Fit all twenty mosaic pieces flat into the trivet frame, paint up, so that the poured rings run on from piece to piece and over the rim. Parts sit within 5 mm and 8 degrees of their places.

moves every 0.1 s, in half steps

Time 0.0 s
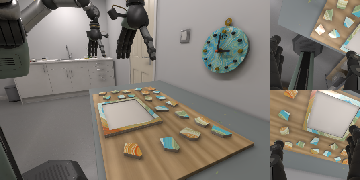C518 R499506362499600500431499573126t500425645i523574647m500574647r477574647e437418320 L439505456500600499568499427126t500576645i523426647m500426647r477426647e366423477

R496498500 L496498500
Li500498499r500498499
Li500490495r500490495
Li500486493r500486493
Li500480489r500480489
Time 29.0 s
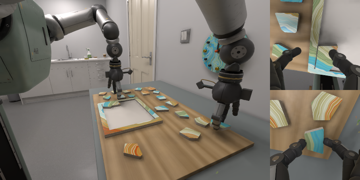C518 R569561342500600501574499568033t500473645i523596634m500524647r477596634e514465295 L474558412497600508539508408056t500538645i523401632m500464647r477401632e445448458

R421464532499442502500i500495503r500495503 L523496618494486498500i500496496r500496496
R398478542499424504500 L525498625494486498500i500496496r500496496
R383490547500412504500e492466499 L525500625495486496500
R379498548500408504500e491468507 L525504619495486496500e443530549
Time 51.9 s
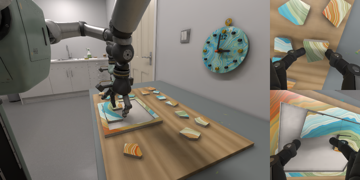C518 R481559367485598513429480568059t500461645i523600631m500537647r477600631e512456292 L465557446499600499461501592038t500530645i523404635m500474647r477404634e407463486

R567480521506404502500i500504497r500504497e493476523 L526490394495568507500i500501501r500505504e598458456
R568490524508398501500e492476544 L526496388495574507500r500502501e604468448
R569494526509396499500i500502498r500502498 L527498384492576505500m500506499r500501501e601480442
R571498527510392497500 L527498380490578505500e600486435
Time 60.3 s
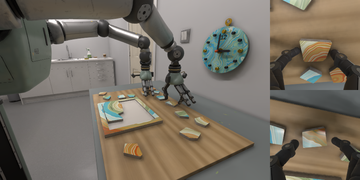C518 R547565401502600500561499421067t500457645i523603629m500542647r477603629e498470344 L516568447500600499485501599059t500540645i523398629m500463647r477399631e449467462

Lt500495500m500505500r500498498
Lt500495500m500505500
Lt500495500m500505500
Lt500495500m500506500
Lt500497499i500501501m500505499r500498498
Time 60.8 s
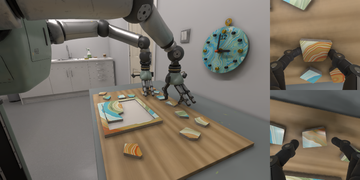C518 R547565401502600500561499421067t500457645i523603629m500542647r477603629e498470344 L516568447500600499485501599051t500535645i523398629m500466647r477400631e449467462

L497490497i500505504m500506498r500501500
L497478497i500506505r500502502
L496466494500504500500i500506505m500505499r500502501
L490458488500510500500i500506505
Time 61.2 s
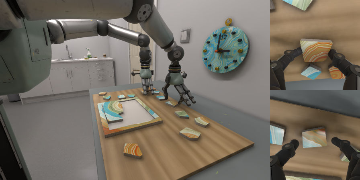C518 R547565401502600499561499421067t500457645i523603629m500542647r477603629e498470344 L516564447500600499486501599051t500536645i523403634m500467646r477404635e448465463

L474460467499528502500
L459466446498548506500
L442480427497568507500i500501500r500497498e499470491
L431490411495584507500e499470491
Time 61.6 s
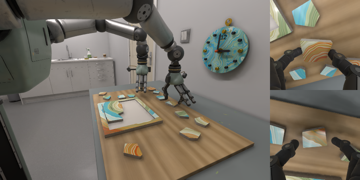C518 R547565401502600499561499421067t500457645i523603629m500542647r477603629e498470344 L508558436497600498520502598051t500536645i523408637m500467647r477407637e446458463

L426496403491590507500e502478490
L425498405489590506500i500501501e508484484
L427500406489588506500
L434502415489580506500
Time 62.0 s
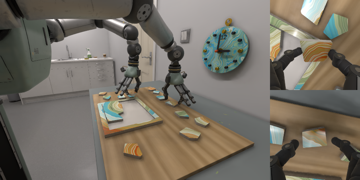C518 R547565401502600499561499421067t500457645i523603629m500542647r477603629e498470344 L492558416491599496576510564051t500536645i523408637m500467647r477404635e446454460

L450508434490560505500
L467510457492540503500
L483510478497520501500
L493508491
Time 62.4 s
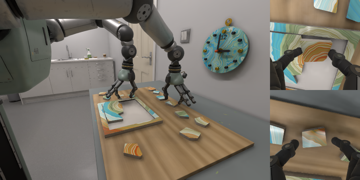C518 R547565401502600500561499421067t500457645i523603629m500542647r477603629e498470344 L484560406487599495593514534051t500536645i523409638m500467647r477404635e449454458

L497504497500500500500
hold
hold
L499502497
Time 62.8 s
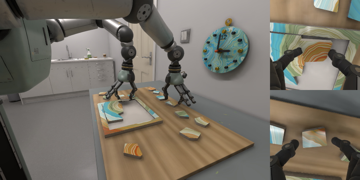C518 R547565401502600500561499421067t500457645i523603629m500542647r477603629e498470344 L484561406487599494593514534051t500536645i523409638m500467647r477404635e449454458

L499508497
L499512497500502500500
L499512497
L499510497
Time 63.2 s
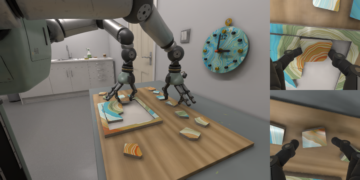C518 R547565401502600500561499421067t500457645i523603629m500542647r477603629e498470344 L484564405487599494593515533051t500536645i523409638m500467647r477404635e450456457

L500506500
hold
hold
hold
R496514499t500503500m500497500 L497500497502498501500t500498500m500502500
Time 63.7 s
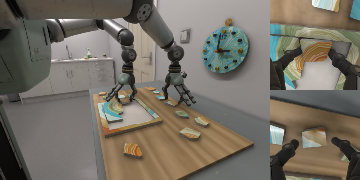C518 R547565401502600500561499421067t500457645i523603629m500542647r477603629e498470344 L484564406487599494593514533051t500536645i523409638m500467647r477404635e450457457

R494526498499502502500t500505500m500495500 L495500496t500501500m500501500
R494520498m500495500 L494500498m500499500
R499506497t500505500m500495500 Lt500501500
R497500497t500505500m500495500 Lt500501500m500499500
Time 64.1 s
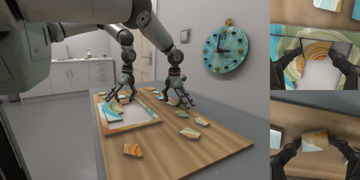C518 R547569402501600499560499420057t500462645i523603629m500537647r477603629e497473346 L484565406486599495593515534053t500537645i523409638m500466647r477404635e450457457

Rt500505500m500495500 L499494497t500504500i500495497m500495500r500497498
Rt500505500m500495500 L503488503500492500500t500506500i500493494m500493500r500496496
R497496497t500501500i500499501m500498500r500499501 L510482512499482502500t500505500i500492494r500495496
R497488497t500503499i500496504m500495499r500496504 L524472533501458503500i500493494e484492515
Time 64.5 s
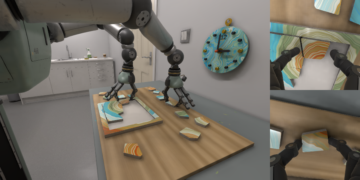C518 R547569402501600499560499420052t500465645i523603629m500534647r477603629e498473346 L485563407486599494590515540063t500541645i523403634m500461647r477403634e449456458

R497476497i500494505r500494505 L536468550501432503500e476494523
R492462493502504501500t500504499m500494499 L548472565503410503500i500498498r500496496
R482456487502512501500i500496503r500496503 L553480574502400505500
R461460468499530502500i500495503r500495503 L555488575504396506500i500497498
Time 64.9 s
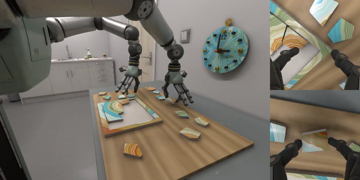C518 R545562401501600500557499418051t500465645i523597634m500533647r477597634e499467342 L495557420489599487550517585065t500542645i523400632m500460647r477400632e443457465

R435466452499550504500i500495504r500495504 L558494578507392505500i500496496
R415478437499568504500 L557498575507396505500i500498498r500498498e499522508
R400490425497580503500 L557498575507394505500e506520500
R395496423497582503500e531502407 L558498573509394504500e512522496
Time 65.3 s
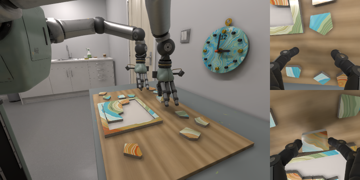C518 R528557388499600499512499401051t500465645i523592637m500533647r477592637e509461321 L507557438496599485471513595065t500542645i523398629m500460647r477402633e442462467

R396498426497582503500i500500499r500500499e517484423 L557498575511396504500r500497498e520522488
R394500425496586505500e509480433 L554498576511396504500e531512475
R392500424496586505500i500499500r500499500e506482440 L555500575511396504500r500496496e540508462
R393500422494586504500e504488444 L556506573513398505500r500497497e551520451
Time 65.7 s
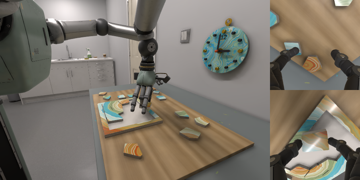C518 R506557372497600499452497413051t500465645i523592637m500533647r477592637e512457304 L520557455501600491412505546065t500542645i523398629m500460647r477400631e447465463

R393502422494584504500e504500450 L552514565514406503500e559536441
R398506426494582504500e506516455 L539524549512428502500e553542441
R405508434494576504500e504510467 L526528532508454501500
R422514447494560504500e499494485 L513524516504476500500
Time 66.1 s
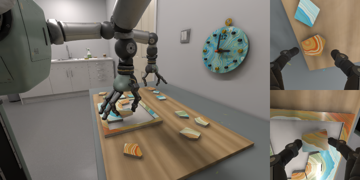C518 R485558356495600498410494456051t500465645i523591638m500533647r477591638e512457294 L529562467500600499400500493065t500542645i523398629m500460647r477398629e458472452

R447518465495540502500e501500496 L502518505503492499500
R471518480497522501500e502508501
R488514491 L496502499
R497506497499502502500
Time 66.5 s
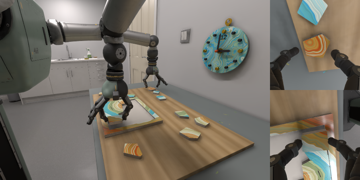C518 R478561351494600498404493475051t500465645i523591638m500533647r477591638e512458293 L530564468501600500401501489065t500542645i523398629m500460647r477398629e459474451

hold
hold
hold
hold
R500500500
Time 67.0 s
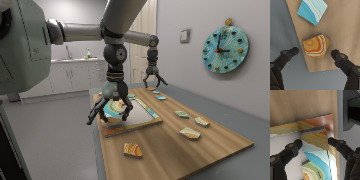C518 R478562351493600497404492475051t500465645i523591638m500533647r477591638e513458293 L530564468501600500401501489065t500542645i523398629m500460647r477398629e459474451

R501500503 L494498498
hold
hold
hold
R498502499 L496498499
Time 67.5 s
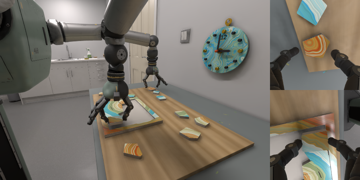C518 R478562352493600497404492475051t500465645i523591638m500533647r477591638e513458294 L529564468501600500401501489065t500542645i523398629m500460647r477398629e458474451

R498508499
R498512499499500502500
R498514499
R498510499
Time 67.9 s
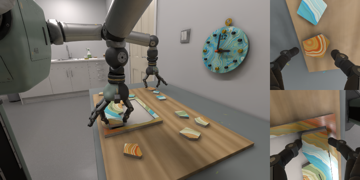C518 R478564352492600497404491475051t500465645i523591638m500533647r477591638e513460294 L529564468501600500401501489065t500542645i523398629m500460647r477398629e458474451

R498506499
R499502497
hold
hold
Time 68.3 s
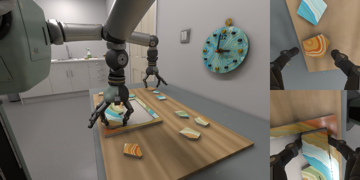C518 R478565352492600497404491475051t500465645i523591638m500533647r477591638e513461294 L529564468501600500401501489065t500542645i523398629m500460647r477398629e458474451

hold
R498500499t500502500m500497500 L495512496500498500500t500497500m500503500
R498502499503498499500t500501500m500499500 L495526496t500495500m500505500
Rt500499500m500501500 L495520496m500505500
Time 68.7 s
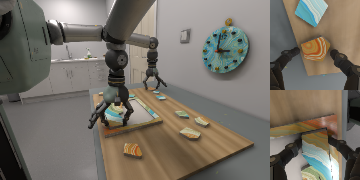C518 R478566352492600498404492474052t500465645i523591638m500534647r477591638e513461294 L529568468500600500401500488059t500540645i523398629m500463647r477398629e459476451

R498498499500500500500t500499500 L497508497t500495500m500505500
Rt500498500m500501500 Lt500495500m500505500
R498494499t500498500i500501500m500502500r500501500 Lt500495500m500505500
R498490499t500496500i500503498m500504500r500503498 Lt500495500m500505500
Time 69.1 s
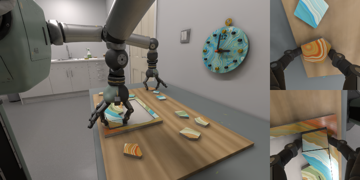C518 R478565352492600498404492474055t500463645i523592637m500536647r477592637e513461294 L529569467500600500401501488050t500535645i523398629m500467647r477398629e459477451

R498482499i500507495m500503500r500507495 L496496499t500499500m500502500
R501472498500504500500i500508494r500508494 L496486499t500497499i500503503m500506499r500503503
R509466499500512500500i500507494r500507494 L496476499i500506505r500505504
R525470501500532500500i500505496r500505496 L493462495502506501500t500496499r500506505
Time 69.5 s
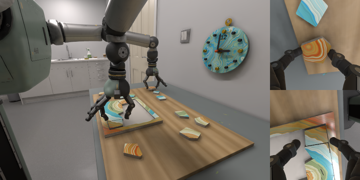C518 R480559352492600498402492481060t500460645i523600631m500538647r477600631e512458292 L529565468501600501401501489049t500535645i523402633m500468647r477401632e458475451

R545476500501554503500 L489454489502516501500m500506499r500506504
R566486502501576503500e498506456 L484456475502540501500i500504503r500506504
R580496503499592502500e499510459 L477466459501564503500i500505503r500505504
R587498503499600502500e499516463 L471480448501586503500
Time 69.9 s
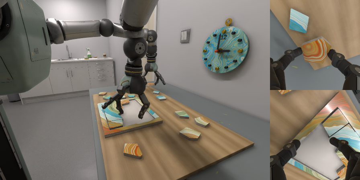C518 R495557353491599504409490540060t500460645i523602629m500538647r477602629e512458283 L526557461500600502403500525049t500535645i523407637m500468647r477407637e455467455

R587498503499600502500e501520470 L466490442501600503500
R587500503497602501500e502518484 L462496438503606503500
R587500503497602503500e503518493 L463498439502606505500
R587498503497602501500e504518501 L463498439502608505500
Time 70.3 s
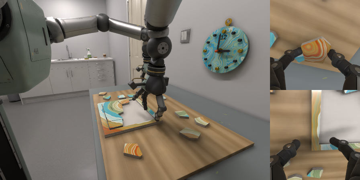C518 R514557354493599508463490592060t500460645i523602630m500538647r477602630e512462278 L519557448500600504451496587049t500535645i523409637m500468647r477409638e450460458

R585498502496600500500e505516508 L464498437502606505500
R587500503496602500500e505510519 L464498437502608507500
R586500505497602503500e503494531 L464498437501608509500
R586498505496602500500e503498536 L466498438501606509500e506486485
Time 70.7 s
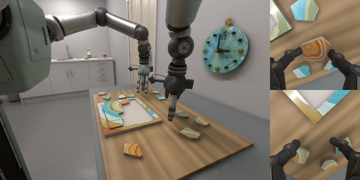C518 R534557356498600508538493592060t500460645i523602630m500538647r477602630e513463281 L512557434499600506530495595049t500535645i523409637m500468647r477409638e450453456

R585496507496602500500e507512543 L465498440501606509500
R583500506495602502500e505504553 L465498441499606508500
R586500505493600502500e504504568 L463498439499606508500
R583506506494596500500e504518574 L464498437500608511500
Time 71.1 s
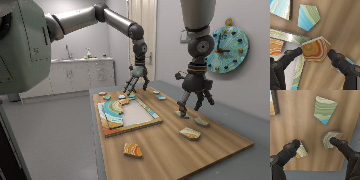C518 R553558357501600504591498541060t500460645i523602630m500538647r477602630e514464292 L505557421498600508589498545049t500535645i523409637m500468647r477409638e451448452

R573516505494588500500 L466498438500608511500
R555524502496566500500 L465498440500606511500
R533526502498540499500 L465498441499604513500
R513524501498520499500 L465498440499604513500
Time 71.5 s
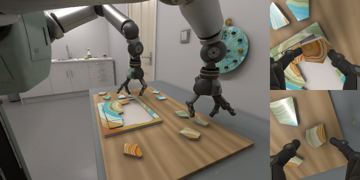C518 R564563358500600501600500499060t500460645i523602630m500538647r477602630e514471304 L498557408496599510594507467049t500535645i523409637m500468647r477409638e454442443

R503516499 L464498437499606513500e515476444
R498508499 L465498440499606513500e514474441
R496502499501500498500 L468498445499596513500e513480445
L474506456498578512500e511490455
